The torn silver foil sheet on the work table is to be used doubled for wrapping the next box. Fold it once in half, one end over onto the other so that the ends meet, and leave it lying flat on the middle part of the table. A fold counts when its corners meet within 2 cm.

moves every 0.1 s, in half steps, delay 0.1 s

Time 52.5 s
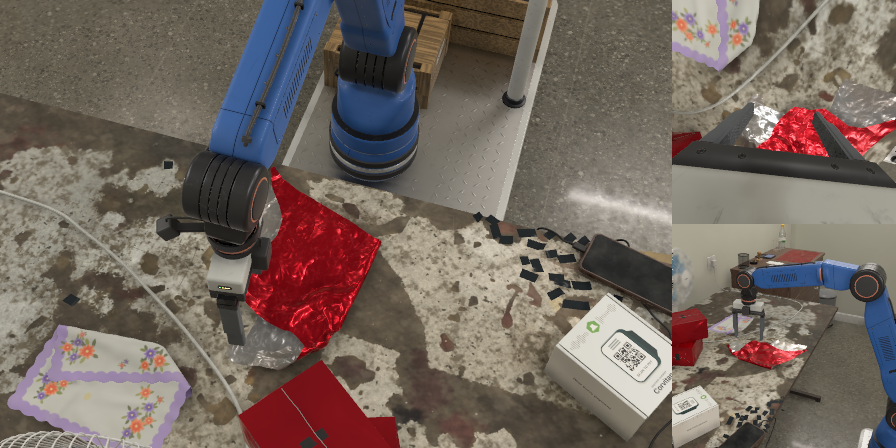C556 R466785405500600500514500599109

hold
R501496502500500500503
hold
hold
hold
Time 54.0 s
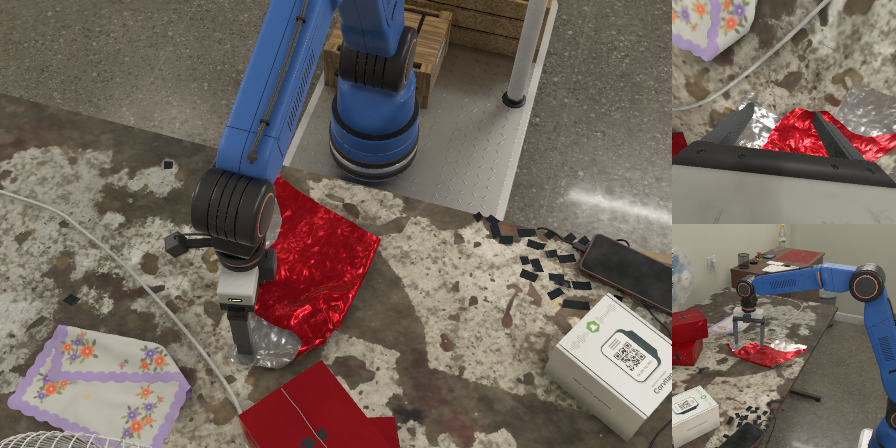C556 R467794405500600500508500600109

R499502491500500500490
R499502491498500501490
R501502490498500501490
R501502490498500501490
hold
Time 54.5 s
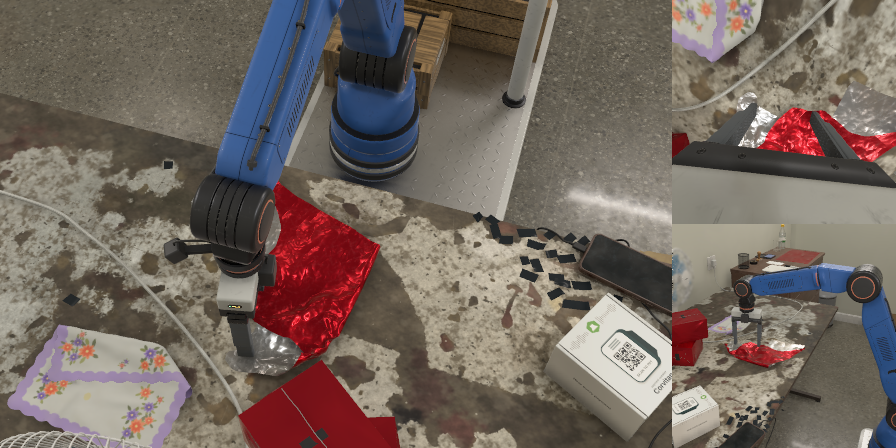C556 R467794403500600501508499600099

R501502497
hold
R500502500498500501497
hold
hold
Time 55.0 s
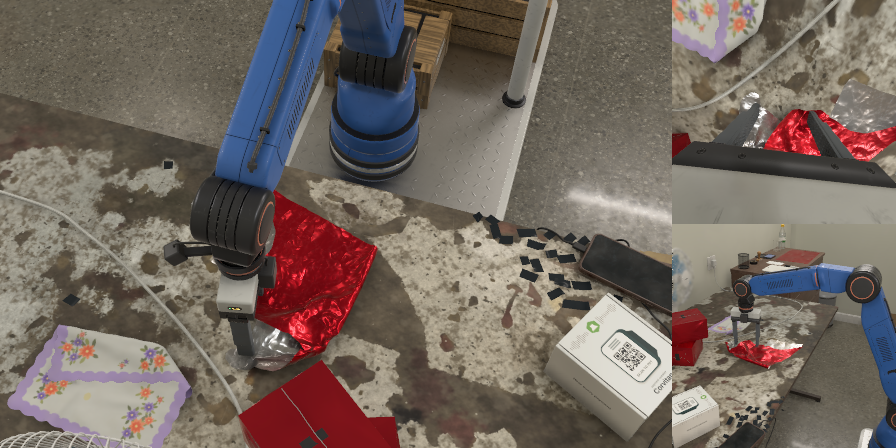C556 R467794403500600501508499600090

hold
hold
hold
hold
R500502500500500500500
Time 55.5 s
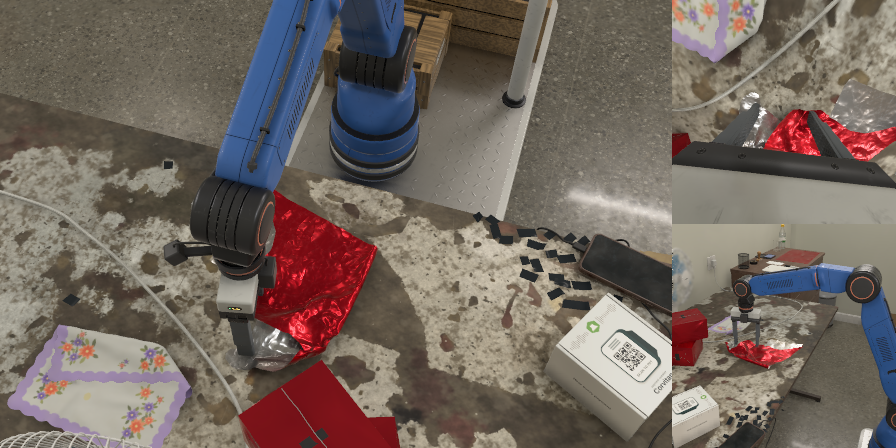C556 R467794403500600501508499600088

R500502500500500500494
R501504497
R500504496500500500492
R500504493
R500504493500500500492
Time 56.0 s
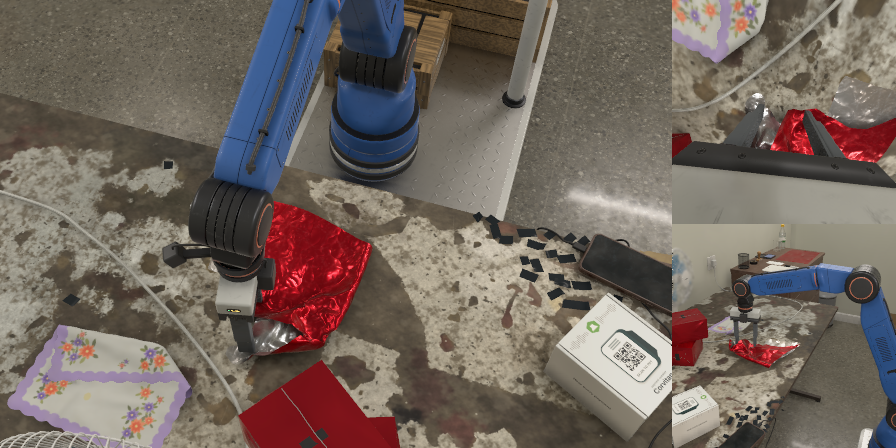C556 R467794402500600501508499600073

R500502493
R500504493
hold
hold
hold
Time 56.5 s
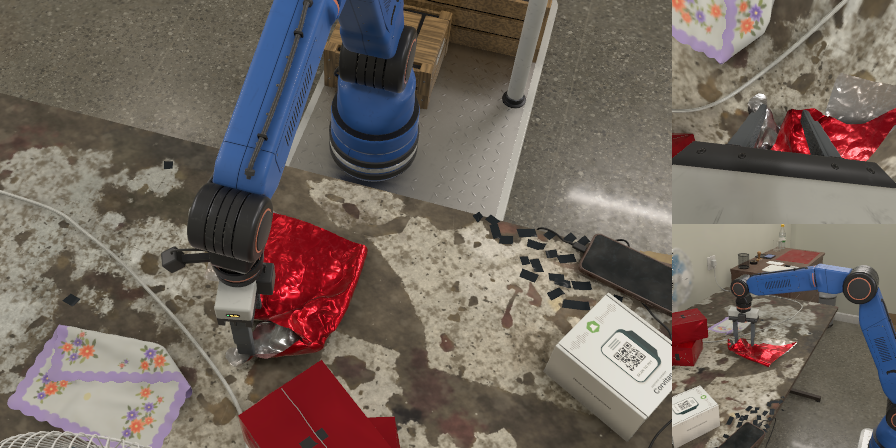C556 R467794400500600501508499600065

hold
hold
hold
hold
R502504503501500502509
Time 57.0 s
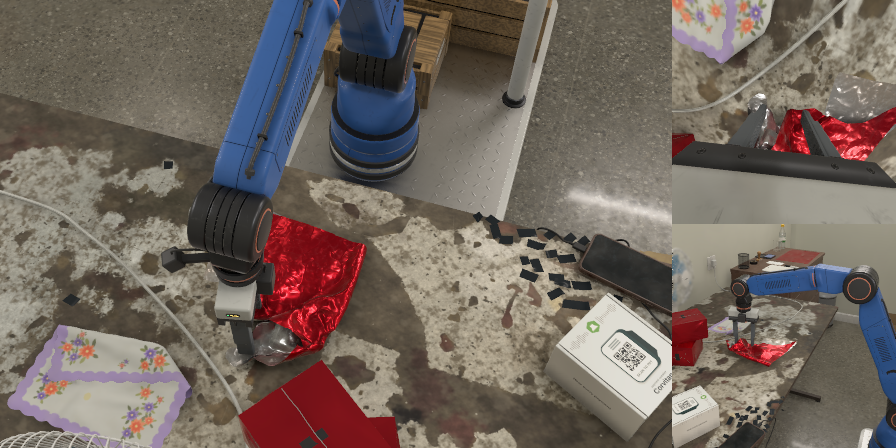C556 R467794400500600501508499600065

R501504506501500502518
R502504511
R501504513500500500523
R502504511
R501504509
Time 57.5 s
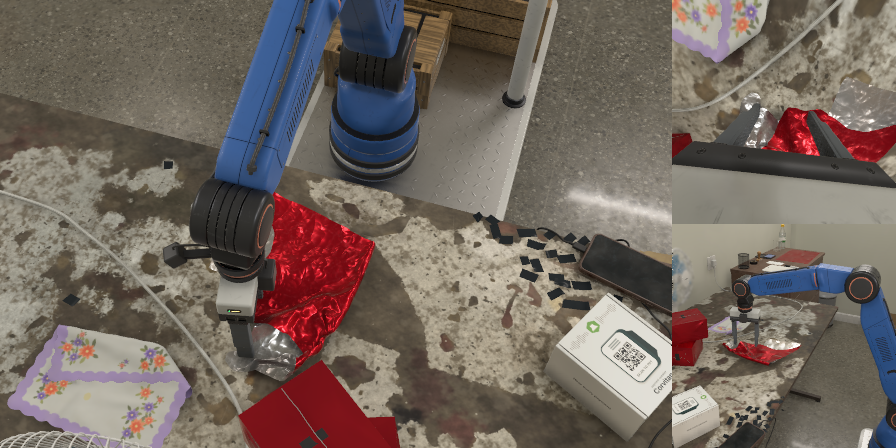C556 R467794402500600501508499600088

hold
R500500504
R501490502
R501474502
R501448502
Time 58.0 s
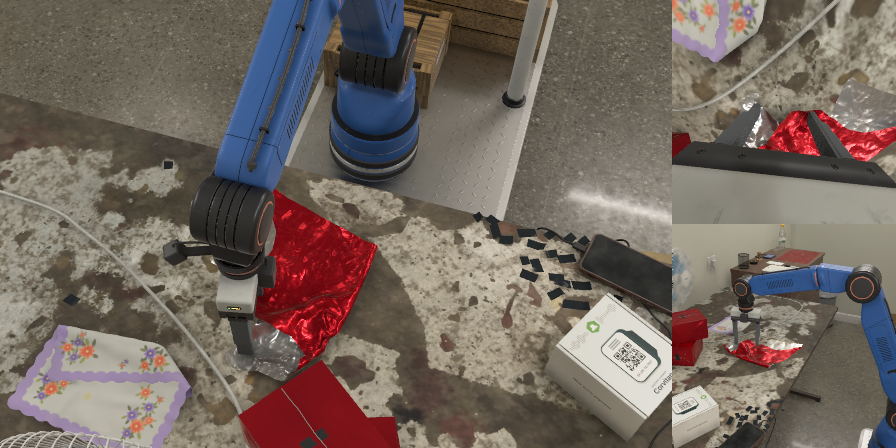C556 R467793403500600501508499600088

R502434503
R501454502
R501482502
hold
hold
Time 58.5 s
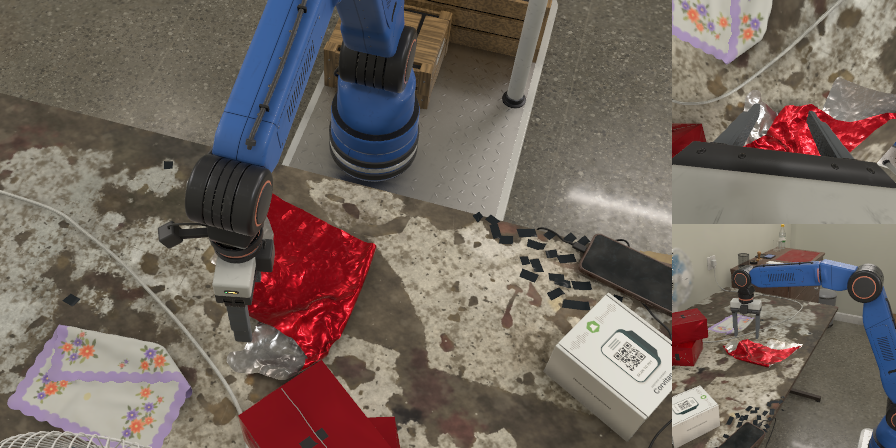C556 R467783403500600501508499600088

hold
hold
R516496504500504500505
R536496509500508500514
R553496516500512500500
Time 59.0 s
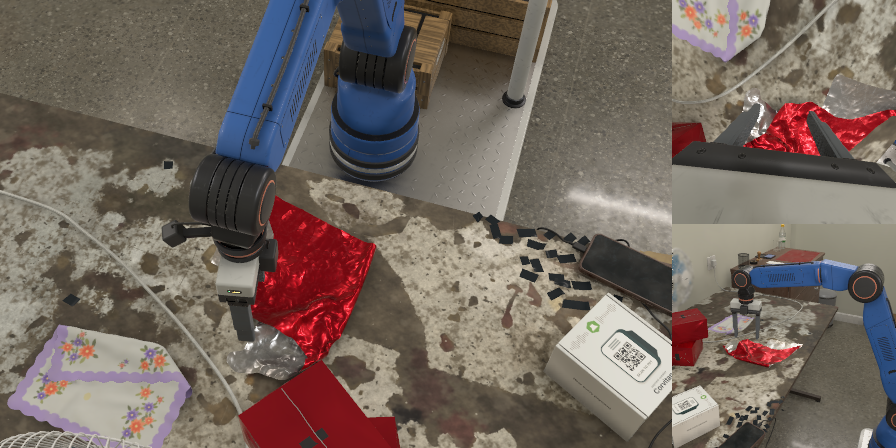C556 R469783403500600501510499600088

R567496519500516500523
R572494521500518500500
R575496521500518500509
R575498521499518498500
R573500522499518498508
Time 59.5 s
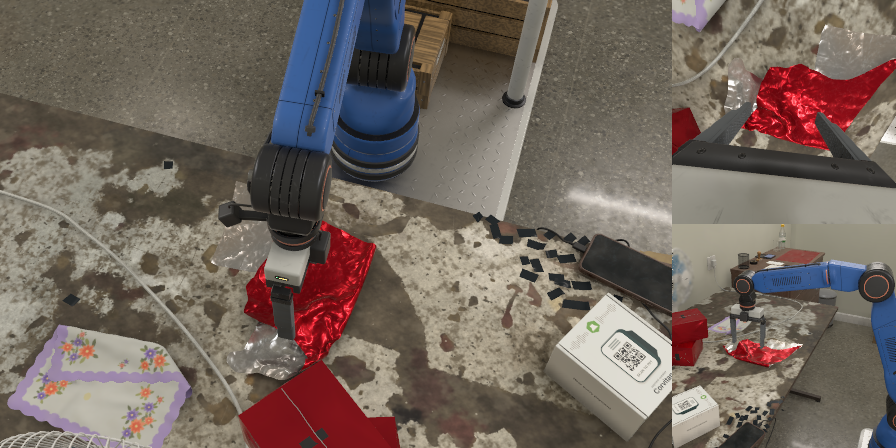C556 R487783408499600501525499597120

R568506521501516497500
R558512517501514497500
R536524509
R512528505500502500500
R503526501
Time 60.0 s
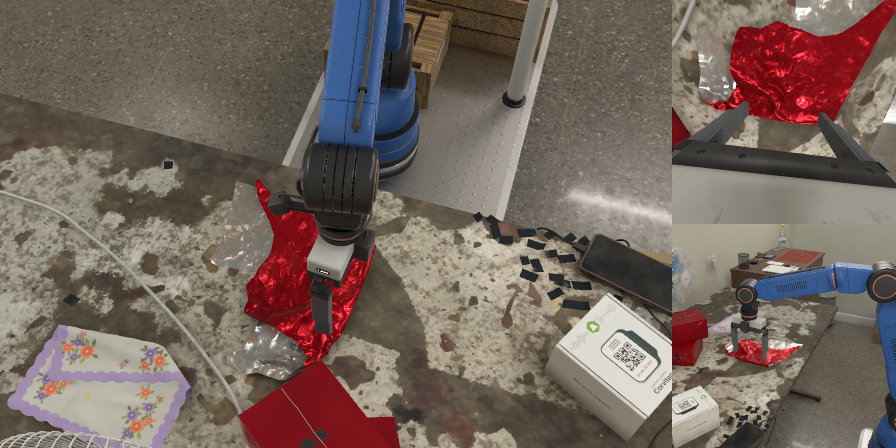C556 R501788412500600501536499593128

R500518500
R501514502
R501512502
R500510500
R500508500
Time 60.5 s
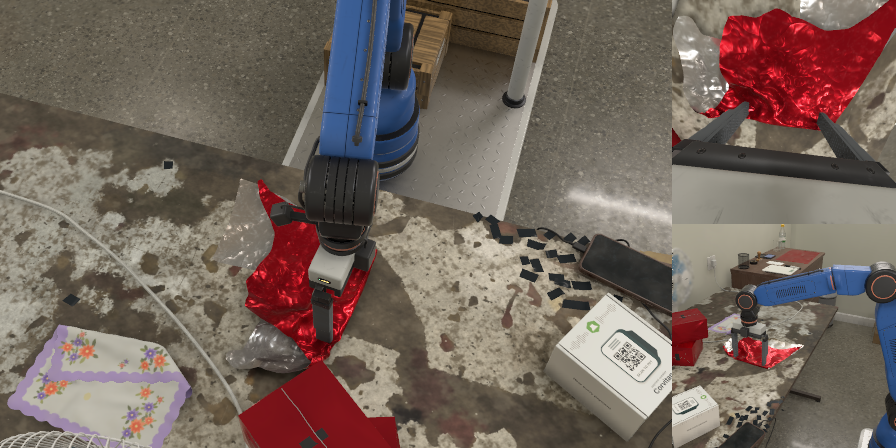C556 R501793412500600501536499593128

R500506500500498500500
R498504501500496500500
R498504501500494500500
R498504501501492502500
R497504499501490502500
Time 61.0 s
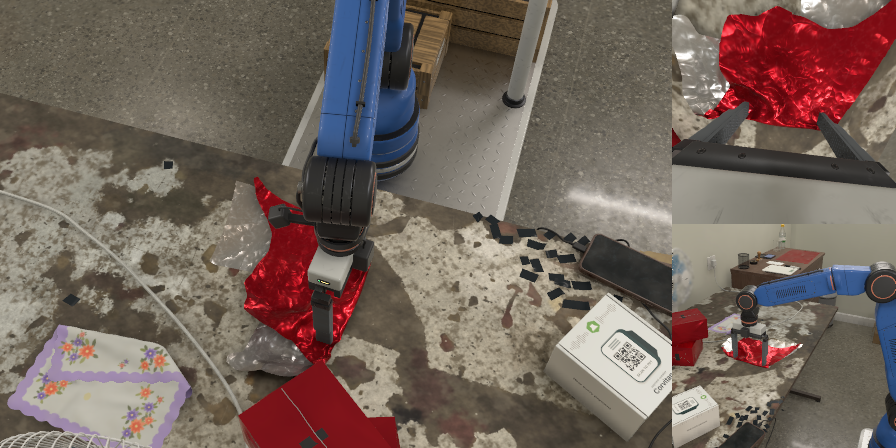C556 R501794412500600501533499594128

R497504499500490500500
hold
hold
hold
hold
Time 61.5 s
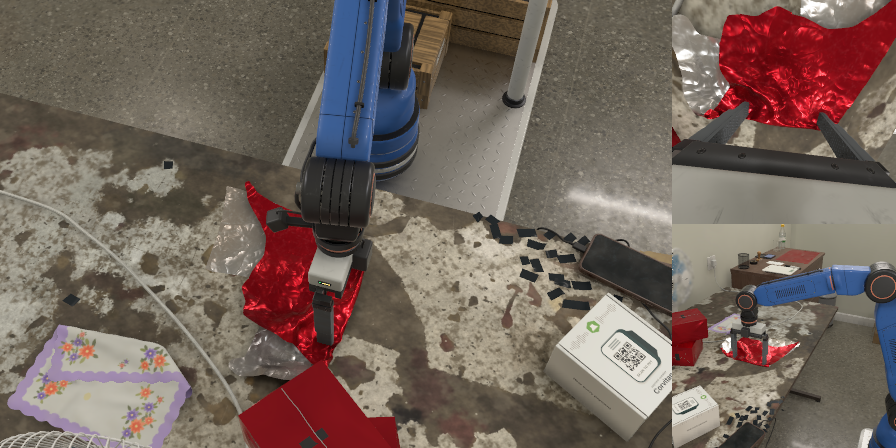C556 R500794412500600501528499596128

hold
R500504500500496500500
R498504501500492500500
R497504499501490502500
R497504499501492502500
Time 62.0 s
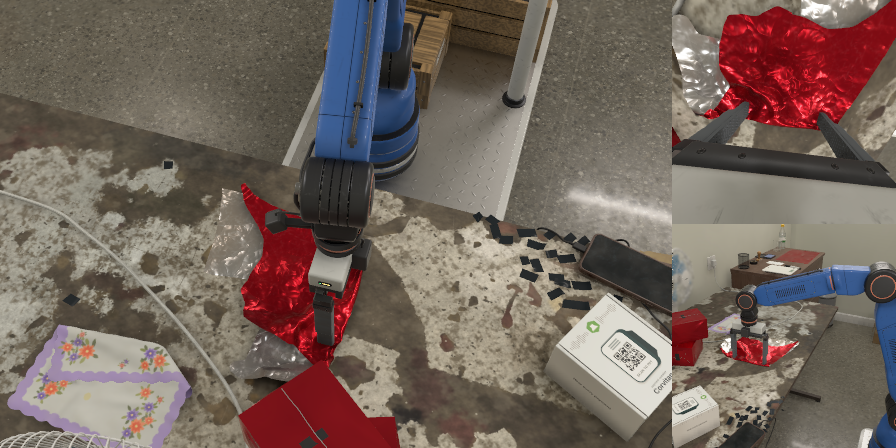C556 R500794412500600501525499597128

R497504499500492500500
R498504501500492500500
R497504499500492500500
R499504498500492500500
R497504499500492500500
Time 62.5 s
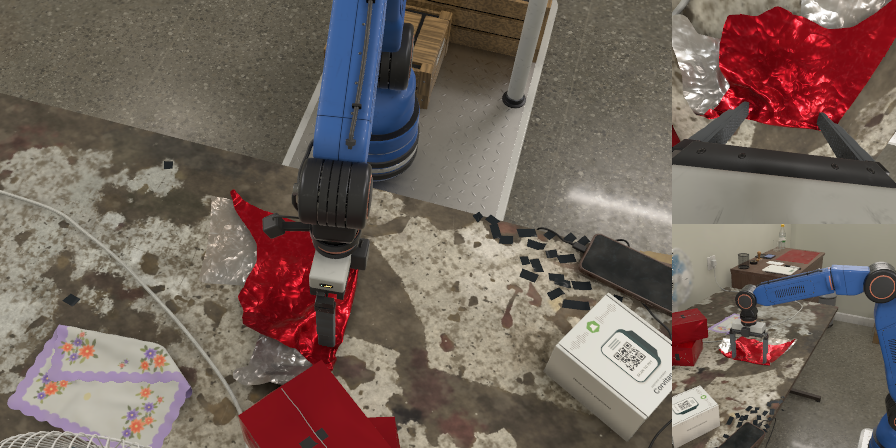C556 R499794411500600501518499598128

R498504501501492502500
hold
hold
hold
hold
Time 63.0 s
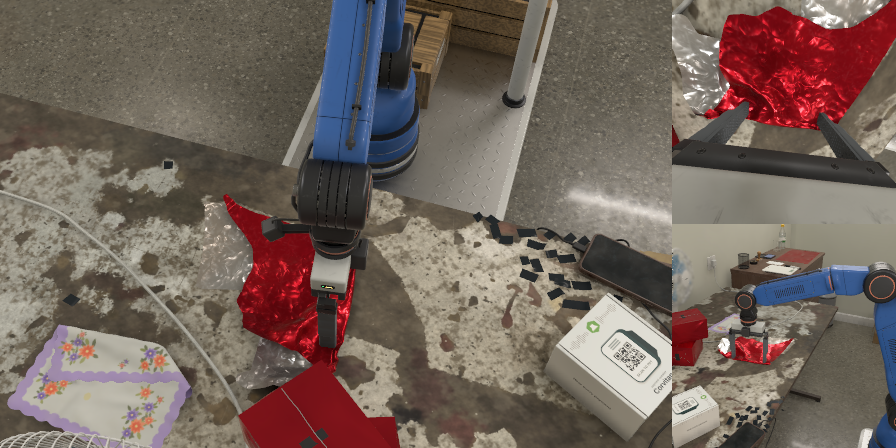C556 R499794411500600501515499599128

hold
hold
R500504504500504500500
R502504511500510500500
R502504515500514500500
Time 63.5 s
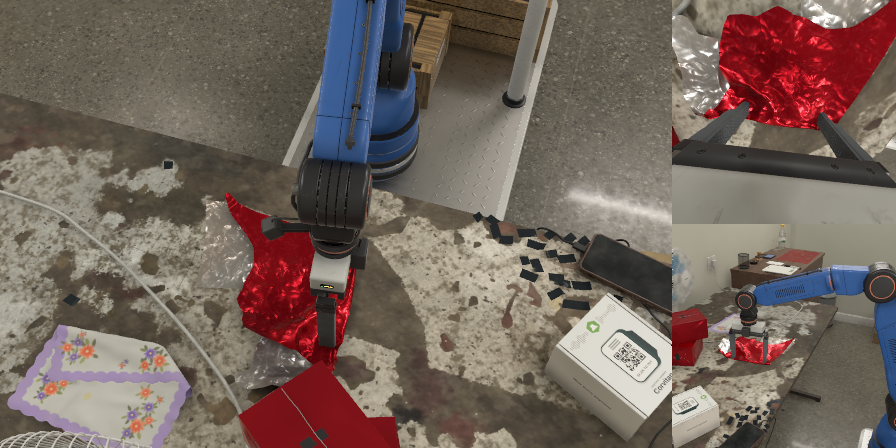C556 R499794411500600501517499599128

R504504519500518500500
R504504519500520500500
R506504518500520500500
R504504514500516500500
R503502510500510500500
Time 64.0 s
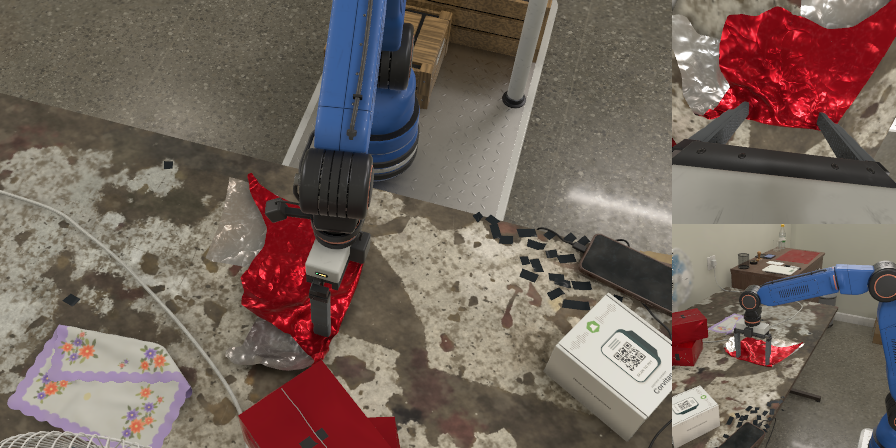C556 R499794415500600501533499595128

R501486506500506500500
R502468503
R501448502
R500440500500498500495
R495456496500486500500
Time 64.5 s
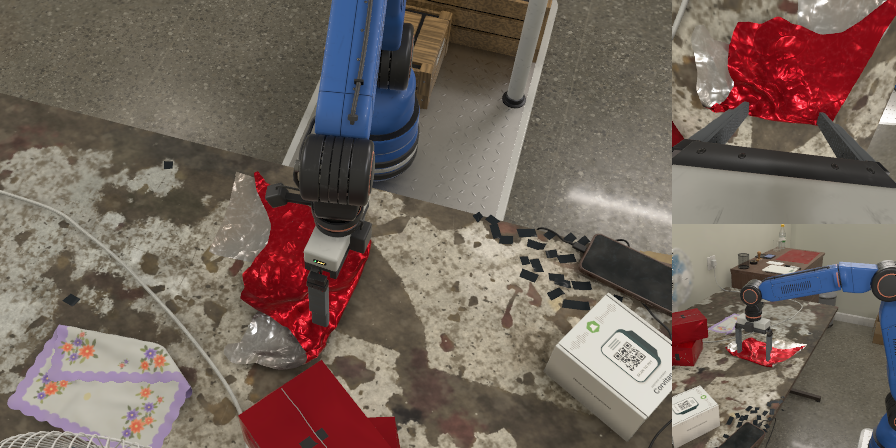C556 R500786416500600501536499593128

R490478490500474500490
R486492487500466500500
R485494486500464500494
R488496486500464500500
R488496486498464501495
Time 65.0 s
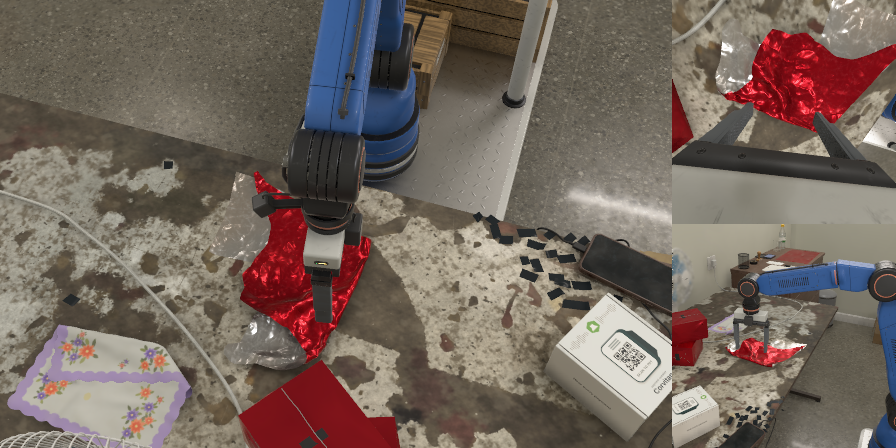C556 R496782413501600501509499600112

R488494486498466501500
R488496486500466500495
R487496485500464500500
R485496486498464501494
R486496487498466501500
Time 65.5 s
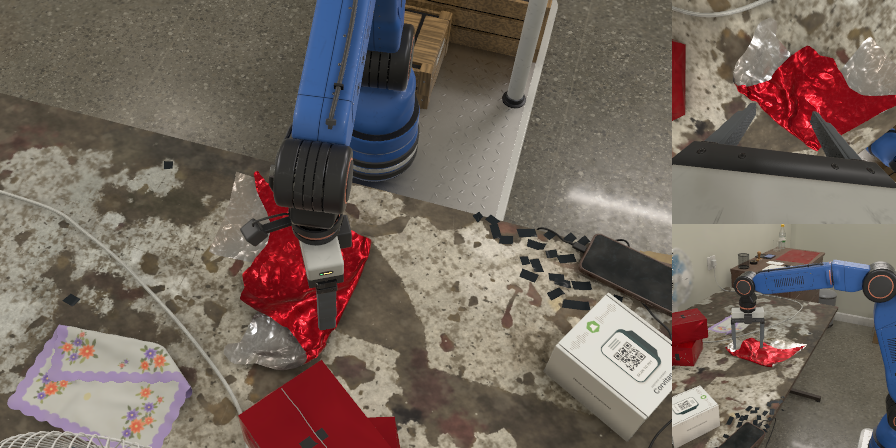C556 R492782408501600501476500597096

R486496487500466500495
R488496486500464500500
R487496485498464501495
R488496486498464501500
R488496486500466500495
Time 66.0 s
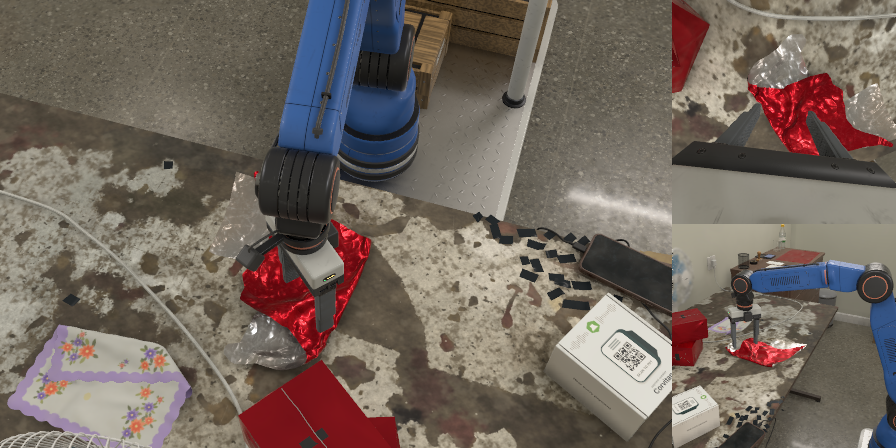C556 R488782404501600500445500584086

R488496486500466500500
R485496486498464501494
R485496486498464501500
R485496486498466501495
R488498486500466500500
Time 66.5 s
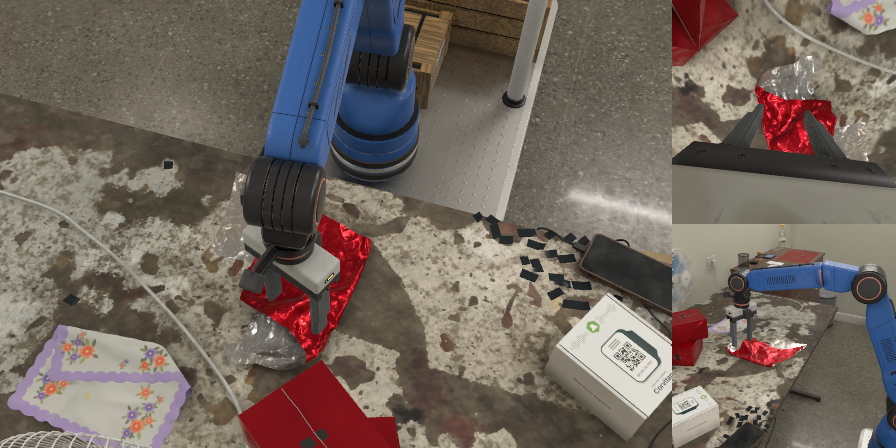C556 R484782400501600500420501561070

R488496486500464500495
R488496486498464501500
R488496486498466501495
R488496486500466500500
R486496487500466500497
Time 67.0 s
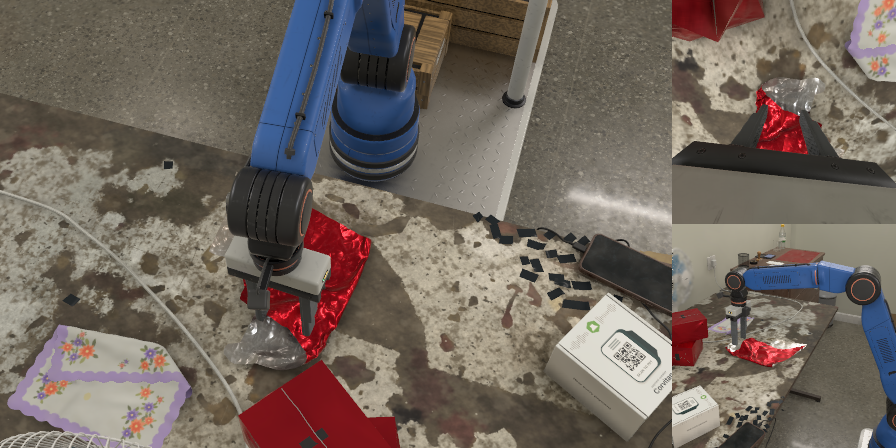C556 R480782396502600500405502531060

R490496490498472501500
R493498492498480501500
R495496496
R497496499500496500500
R501496502
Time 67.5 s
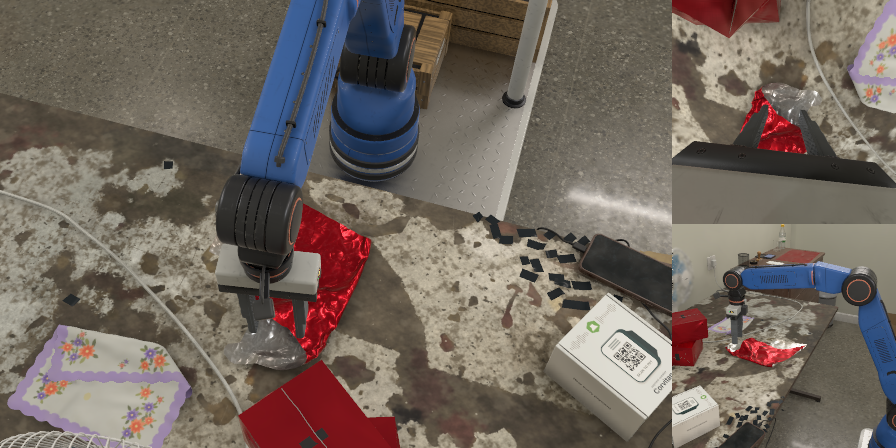C556 R478782394502600500401502513057

hold
R503496501500500500503
R504502502500498500500
R506512506501496502504
R506522506499494503500
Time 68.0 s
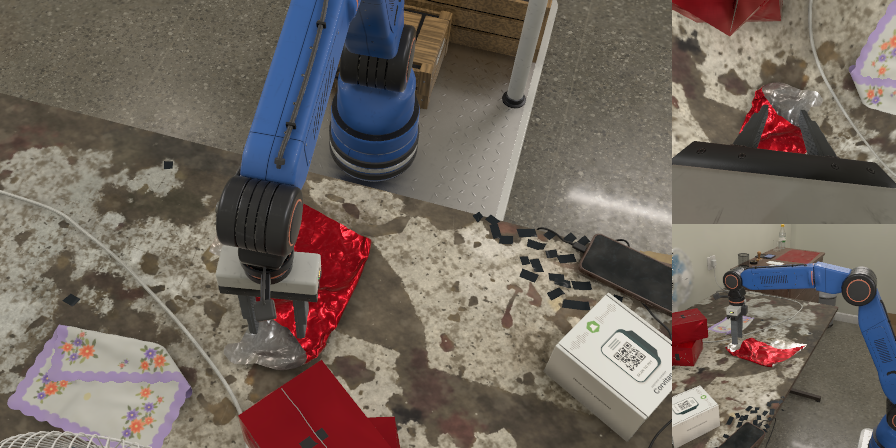C556 R478783394502600500401502511059

R505528504498494501500
R502528503
R501526502
R501520502
R501514502
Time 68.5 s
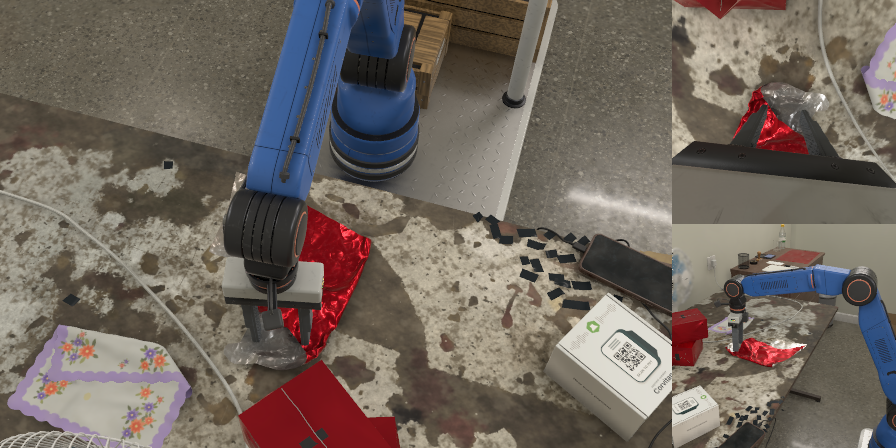C556 R479791395501600499400501508061

R501512502
R503510501500500500503
hold
R504502500500502500511
R508502498500504500500
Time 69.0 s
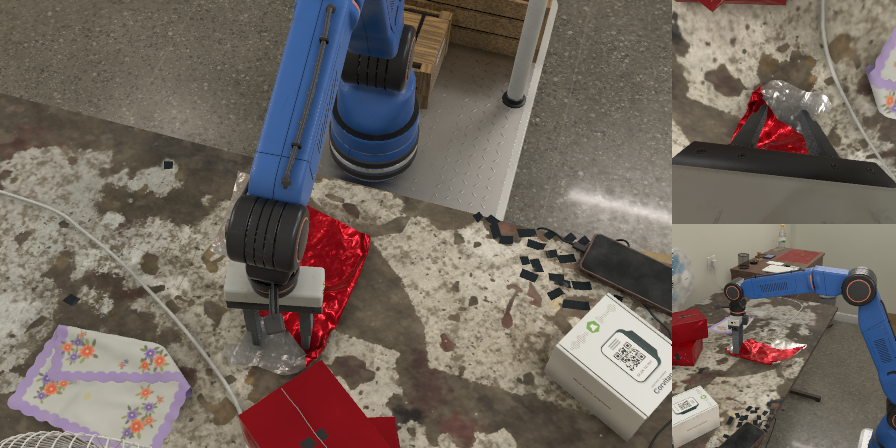C556 R479794395501600500400501508066

R510502497499506498508
R512502497499506498500
R512502497499506498500
hold
hold
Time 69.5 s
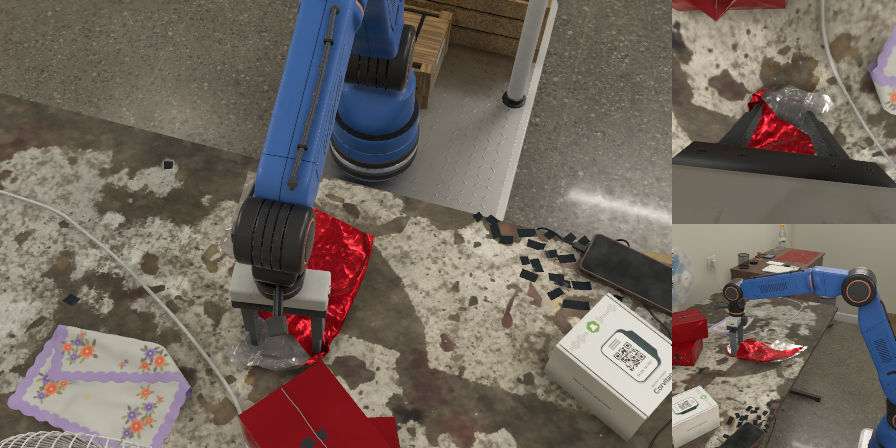C556 R481794394500600499401500513080

hold
hold
hold
hold
R507502500501502497506
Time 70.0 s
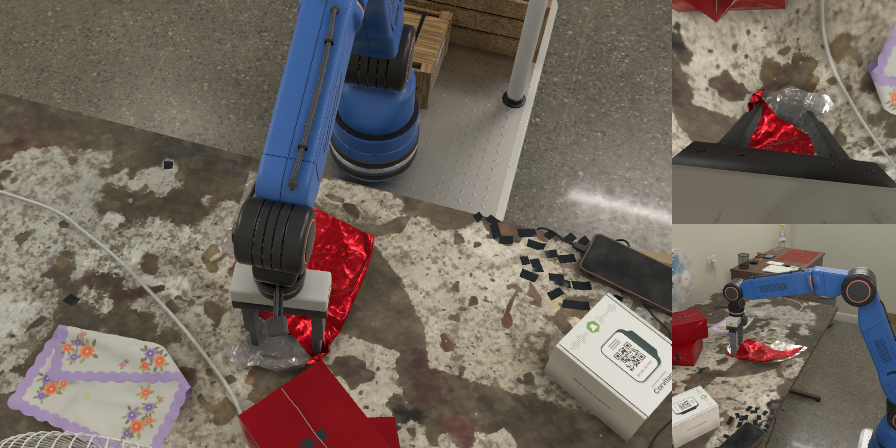C556 R481794394500600499401500513080

R511502498501504497512
R511502498
R511502498499502498517
R511502498499502498500
R509502499499502498500
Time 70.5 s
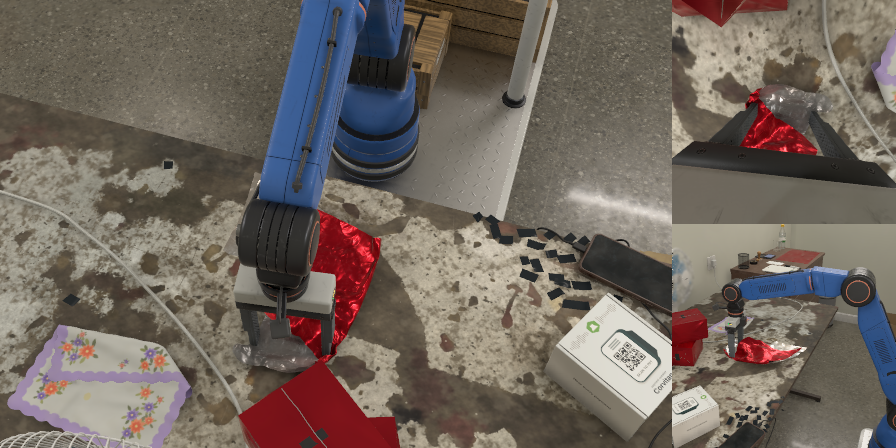C556 R483794394500600500401501515096

hold
hold
hold
hold
hold
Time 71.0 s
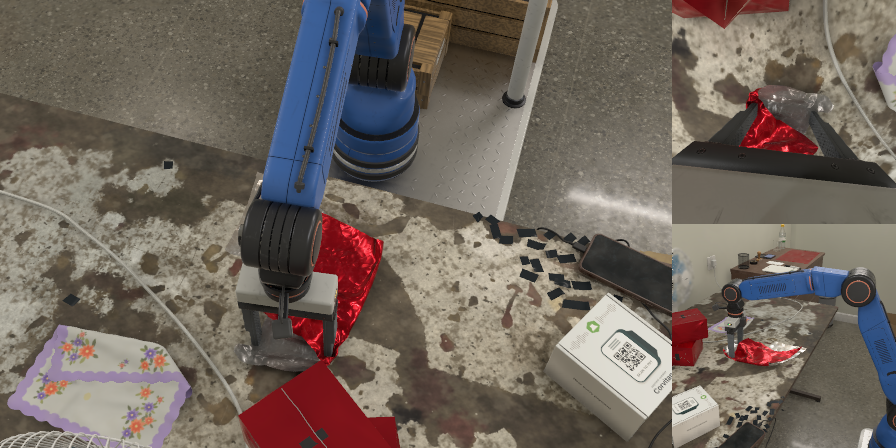C556 R483794393500600500401501516097

hold
hold
R503494501
R503480501
R501450502
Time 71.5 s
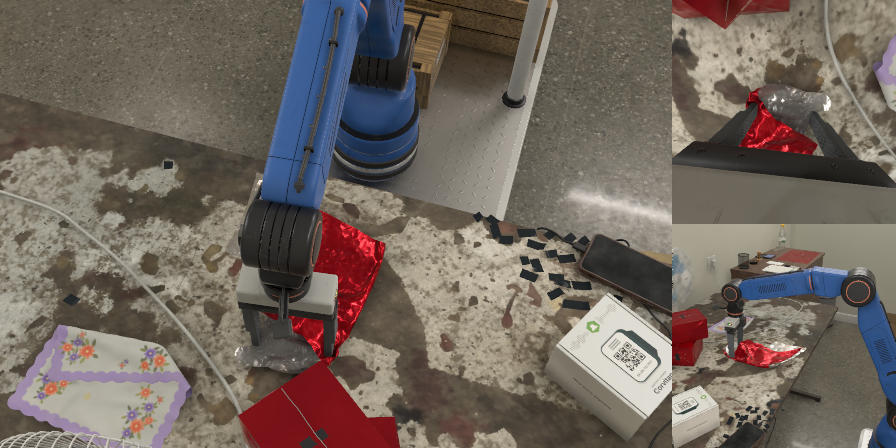C556 R483793393501600500401501516097

R499428503
R499446503
hold
hold
hold
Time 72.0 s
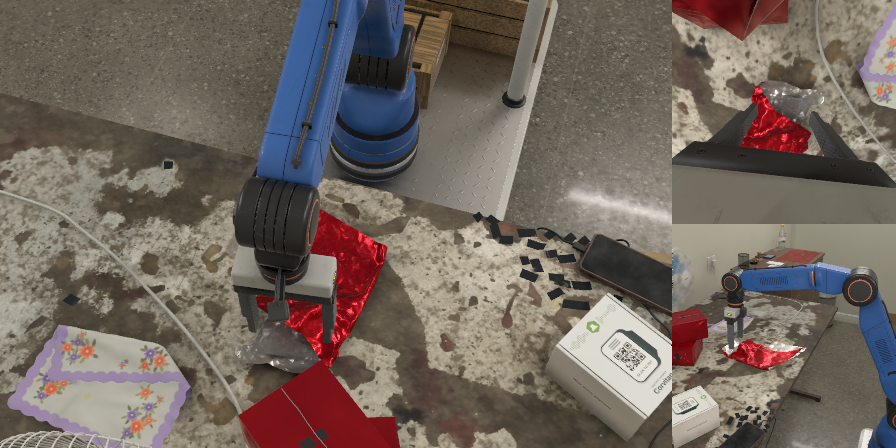C556 R483783394501600499401501516097

hold
R499496503500508500500
R496496505500518500500
R492496507500526500500
R493496508501532502503
